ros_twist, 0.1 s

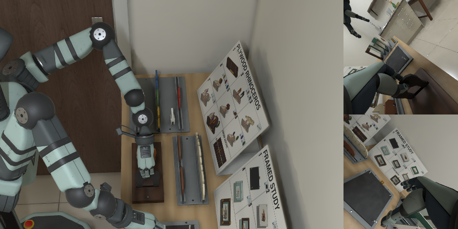R 455 -309 258, 0 0 -100, 100 0 0, 81, tips 13 -10 103, 18 89 104, 3 90 105, -11 90 102. L 461 -7 91, 4 -5 -100, -4 100 -6, 0, tips 12 -31 105, 14 -45 106, 6 -37 58, -8 -35 51. Base. Camera 473 -968 1522, 5 65 -76, 100 -7 1

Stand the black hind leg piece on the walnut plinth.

right_twist: {linear: {x: 0.000, y: 0.000, z: 0.000}, angular: {x: 0.00, y: 0.00, z: 0.00}}
right_gripper: {position: 0.081}
right_thumb: {thumb_x: 0.000, thumb_y: 0.000, thumb_z: 0.000}
right_index: {index_x: 0.000, index_y: 0.000, index_z: 0.000}
right_middle: {middle_x: 0.000, middle_y: 0.000, middle_z: 0.000}
right_ring: {ring_x: 0.000, ring_y: 0.000, ring_z: 0.000}
left_twist: {linear: {x: 0.003, y: -0.002, z: -0.016}, angular: {x: 0.00, y: 0.00, z: 0.00}}
left_gripper: {position: 0.000}
left_thumb: {thumb_x: 0.000, thumb_y: 0.000, thumb_z: 0.000}
left_index: {index_x: 0.000, index_y: 0.000, index_z: 0.000}
left_middle: {middle_x: 0.000, middle_y: 0.000, middle_z: 0.000}
left_ring: {ring_x: 0.000, ring_y: 0.000, ring_z: 0.000}
cmd_vel: {linear: {x: 0.000, y: 0.000}, angular: {z: 0.00}}
